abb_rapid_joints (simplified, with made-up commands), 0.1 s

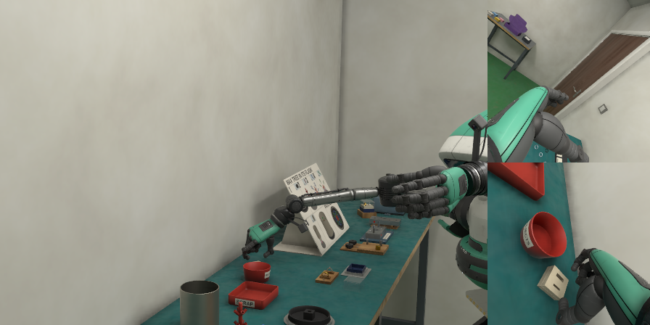R joints 92 66 -91 71 88 -39 -28, 649 -468 39, 19 -29 -94, 88 47 3, 34, tips 15 13 110, 15 81 111, 6 44 74, -9 40 66, -21 39 59. L joints 26 68 39 133 39 -90 121, 440 447 468, 98 -15 -13, -15 -99 2, 96, tips 15 12 123, 21 -106 124, 4 -106 125, -13 -107 122, -28 -104 102. Torso joints 219. Base. Camera 746 1590 696, -3 -99 -16, -100 2 1
T_ROB_R: MoveAbsJ [92.1,65.8,-91.0,71.4,88.2,-39.0,-28.4], v10, fine, tool0;
T_ROB_R: g_MoveTo 34.3;
T_ROB_R: Set_thumb [15.3,12.9,110.5];
T_ROB_R: Set_index [15.5,80.6,110.9];
T_ROB_R: Set_middle [6.2,43.7,74.0];
T_ROB_R: Set_ring [-9.5,39.9,65.9];
T_ROB_R: Set_little [-21.2,39.1,59.2];
T_ROB_L: MoveAbsJ [25.9,68.2,38.9,132.7,39.2,-90.4,120.7], v10, fine, tool0;
T_ROB_L: g_MoveTo 96.0;
T_ROB_L: Set_thumb [15.0,12.0,123.1];
T_ROB_L: Set_index [21.1,-105.6,124.2];
T_ROB_L: Set_middle [4.0,-106.2,125.3];
T_ROB_L: Set_ring [-12.6,-106.9,121.5];
T_ROB_L: Set_little [-28.2,-104.4,102.2];
Set_torso [219.2];
Set_base [0.0,0.0,0.0];

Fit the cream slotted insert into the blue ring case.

T_ROB_R: MoveAbsJ [92.0,65.8,-91.1,71.6,87.9,-39.0,-28.0], v20, fine, tool0;
T_ROB_R: g_MoveTo 34.5;
T_ROB_R: Set_thumb [15.3,12.8,110.4];
T_ROB_R: Set_index [15.5,80.6,110.8];
T_ROB_R: Set_middle [6.2,43.7,73.9];
T_ROB_R: Set_little [-21.0,39.1,59.1];
Set_base [0.0,0.1,0.0];
